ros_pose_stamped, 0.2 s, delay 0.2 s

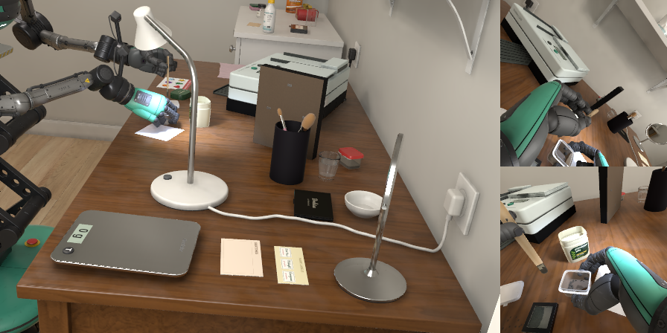R 509 47 19, 21 68 -70, 96 -28 2, 32, tips 15 21 124, 24 67 125, 7 68 125, -10 43 56, -22 42 51. L 503 106 146, 55 -83 -10, -83 -55 0, 0, tips 14 -42 124, 23 -53 125, 5 -54 125, -11 -43 56, -22 -42 51. Base. Camera 737 -1382 529, 1 91 -41, 100 3 9
right_pose: {position: {x: 0.5089, y: 0.0468, z: 0.0187}, orientation: {x: -0.735, y: -0.559, z: -0.313, w: 0.223}}
right_gripper: {position: 0.0319}
right_thumb: {thumb_x: 0.0152, thumb_y: 0.0209, thumb_z: 0.1244}
right_index: {index_x: 0.0239, index_y: 0.0673, index_z: 0.1251}
right_middle: {middle_x: 0.0068, middle_y: 0.0683, middle_z: 0.1247}
right_ring: {ring_x: -0.0100, ring_y: 0.0429, ring_z: 0.0555}
right_little: {little_x: -0.0219, little_y: 0.0418, little_z: 0.0509}
left_pose: {position: {x: 0.5027, y: 0.1062, z: 0.1460}, orientation: {x: 0.652, y: -0.351, z: 0.593, w: 0.316}}
left_gripper: {position: 0.0000}
left_thumb: {thumb_x: 0.0142, thumb_y: -0.0416, thumb_z: 0.1243}
left_index: {index_x: 0.0235, index_y: -0.0534, index_z: 0.1251}
left_middle: {middle_x: 0.0051, middle_y: -0.0539, middle_z: 0.1251}
left_ring: {ring_x: -0.0106, ring_y: -0.0429, ring_z: 0.0562}
left_little: {little_x: -0.0221, little_y: -0.0417, little_z: 0.0506}
base: {forward: 0.0000, left: 0.0000, turn_left: 0.000}

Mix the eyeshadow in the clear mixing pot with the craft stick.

right_pose: {position: {x: 0.5090, y: 0.0465, z: 0.0185}, orientation: {x: -0.734, y: -0.559, z: -0.314, w: 0.223}}
right_gripper: {position: 0.0173}
right_thumb: {thumb_x: 0.0162, thumb_y: 0.0420, thumb_z: 0.1193}
right_index: {index_x: 0.0227, index_y: 0.0578, index_z: 0.1225}
right_middle: {middle_x: 0.0062, middle_y: 0.0587, middle_z: 0.1214}
right_ring: {ring_x: -0.0102, ring_y: 0.0423, ring_z: 0.0561}
right_little: {little_x: -0.0215, little_y: 0.0418, little_z: 0.0509}
left_pose: {position: {x: 0.5027, y: 0.0609, z: 0.1270}, orientation: {x: 0.656, y: -0.351, z: 0.588, w: 0.316}}
left_thumb: {thumb_x: 0.0148, thumb_y: -0.0575, thumb_z: 0.1183}
left_index: {index_x: 0.0217, index_y: -0.0459, index_z: 0.1223}
left_middle: {middle_x: 0.0055, middle_y: -0.0463, middle_z: 0.1209}
left_ring: {ring_x: -0.0108, ring_y: -0.0432, ring_z: 0.0561}
left_little: {little_x: -0.0217, little_y: -0.0417, little_z: 0.0506}
base: {forward: 0.0000, left: -0.0001, turn_left: 0.000}
